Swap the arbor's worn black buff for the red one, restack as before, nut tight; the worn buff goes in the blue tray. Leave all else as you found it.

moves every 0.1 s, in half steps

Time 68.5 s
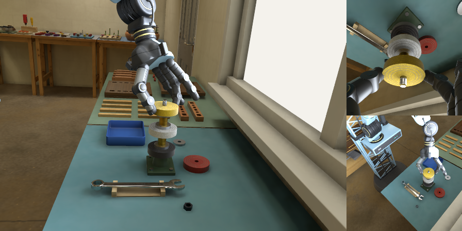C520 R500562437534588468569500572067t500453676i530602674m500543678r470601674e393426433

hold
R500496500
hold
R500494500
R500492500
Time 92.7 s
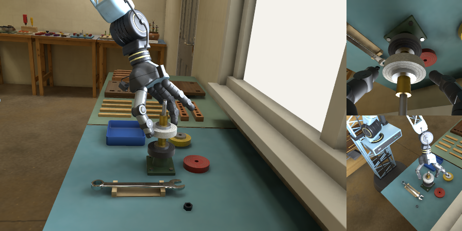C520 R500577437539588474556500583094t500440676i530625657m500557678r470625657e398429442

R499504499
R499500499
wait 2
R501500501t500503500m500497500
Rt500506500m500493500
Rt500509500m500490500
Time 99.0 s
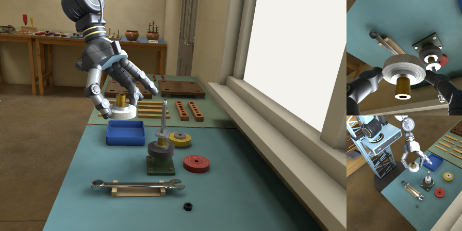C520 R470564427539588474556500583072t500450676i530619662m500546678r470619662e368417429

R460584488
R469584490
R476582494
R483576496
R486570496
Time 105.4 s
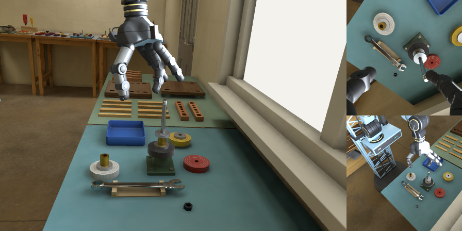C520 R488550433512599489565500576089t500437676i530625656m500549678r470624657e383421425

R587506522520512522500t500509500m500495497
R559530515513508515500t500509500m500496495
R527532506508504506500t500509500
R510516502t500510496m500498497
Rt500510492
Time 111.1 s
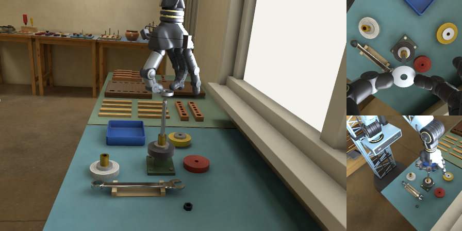C520 R501551437500600500569500572032t500471658i530594676m500526660r470594677e400428424

R517486546
R527512572
R534538593
R535546600
R533552594e552540550
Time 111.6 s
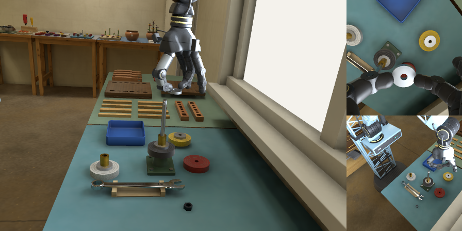C520 R509557457500600500569500572032t500471658i530594676m500526660r470594677e408433431

R532560590
R528572579
R524580569
R515584553
R506584540
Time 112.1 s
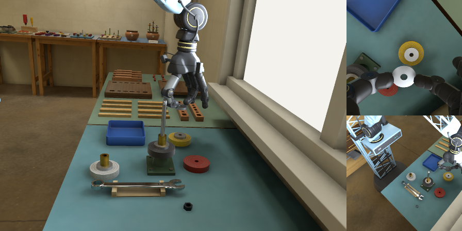C520 R515576475499600500569501572032t500471658i530594676m500526660r470594677e421445442

R506584527
R510586518
R512578511
R505562506
R501534501
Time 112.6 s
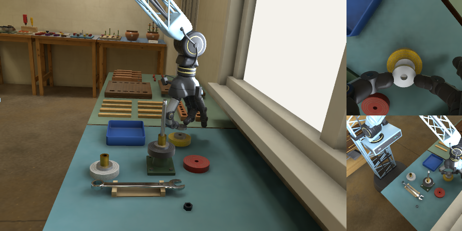C520 R517595478500600500569500572032t500471658i530594676m500526660r470594677e430455447

R499514499
hold
hold
hold
R500512503
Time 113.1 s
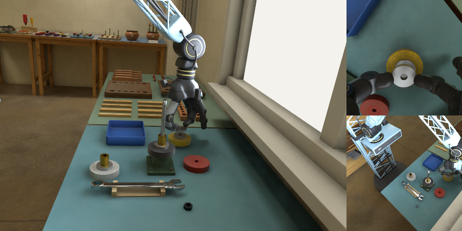C520 R517596478500600500569500572032t500471658i530594676m500526660r470594677e431455447

R500524503
R500528503
R500520500
hold
hold
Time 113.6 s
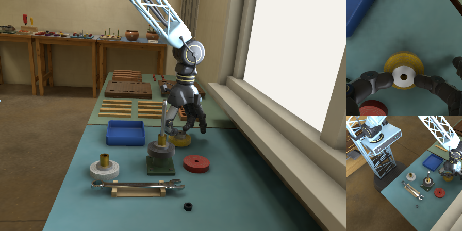C520 R517600479500600500569500572032t500470658i530594676m500526660r470594677e433458448

hold
Rt500507497m500490496
Rt500502499m500496499
Rt500499500m500501500
hold
Rt500498500m500502500
Rt500497500i500507497m500503500r500507497
Rt500494500i500518490m500506500r500517491
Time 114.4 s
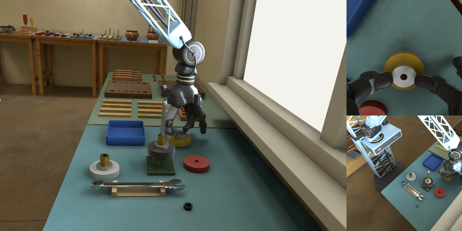C520 R517600479500600500569500572035t500469658i530595676m500528660r470595676e433458448

Rt500492504i500520489m500509503r500519489
Rt500490509i500519488m500511508r500516490
Rt500493508i500514490m500509509r500515489
Ri500509492m500505506r500512491
Rt500498502i500506495r500508493
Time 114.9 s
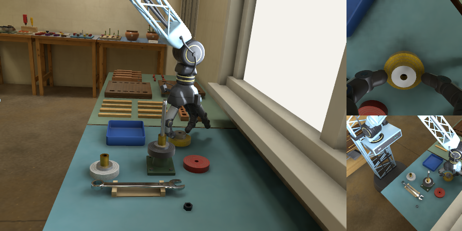C520 R517600479500600500569500572059t500459666i530621660m500541669r470621661e433458448

hold
Rt500498500r500502498
Rt500501499r500505496
Rt500500499r500505496
R499496499r500503497
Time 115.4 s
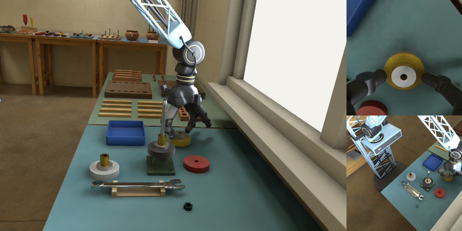C520 R517600479500600500569500572060t500457667i530624657m500541669r470624657e433458448

R499482499
R500468500
R500460500r500503497
R500462500
R500474500
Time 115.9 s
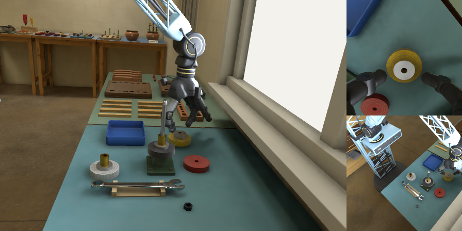C520 R517593479500600500569500572060t500457667i530624657m500541669r470622659e430454447

hold
hold
hold
hold
Rt500497502m500502501
Rt500486508m500514507
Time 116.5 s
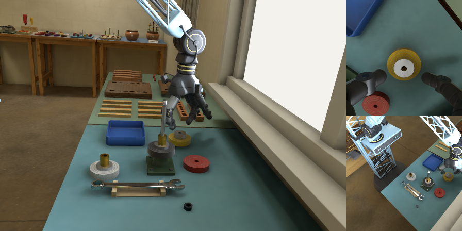C520 R517592479500600500569500572061t500457667i530624657m500541669r470622659e430454446

Rt500468512m500526510
Rt500461509m500537508
Rt500466503m500533503
hold
Rm500513499
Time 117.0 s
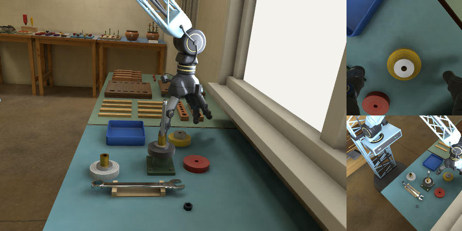C520 R517592479500600500569500572150t500413677i530624657m500586679r470622659e430454446

Rt500495499m500506499
Rt500495498
Rt500496499
R497482497t500502500m500497500r500502498
R496452496t500507500m500493500
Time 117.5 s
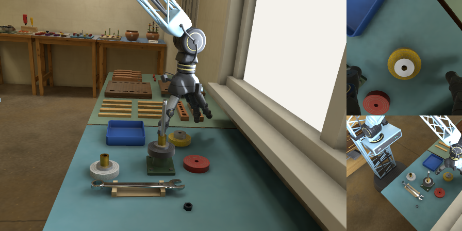C520 R516590478500600500569500572152t500409676i530624657m500588678r470622660e429453446

R492422491499500499500t500510500m500491500
R489410485496500496500t500511499m500490499r500503497
R489410475492498494500t500509499m500490499
R489408464491496492500t500508500m500489500
R483408448487494488500t500506500m500489500
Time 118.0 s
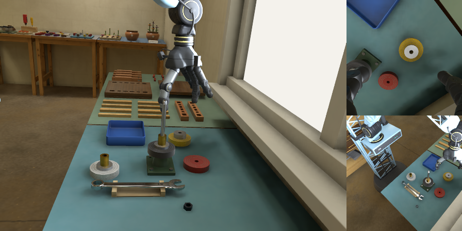C520 R514568472505600495568500573125t500424676i530624657m500572678r470621661e417442443

R474412432485494484500t500506500m500489500
R465420419481492479500t500506500m500489500
R463434407479492476500t500507500m500495500
R459446403477492475500t500508500m500495500
R456454400476492473500t500508500m500496500
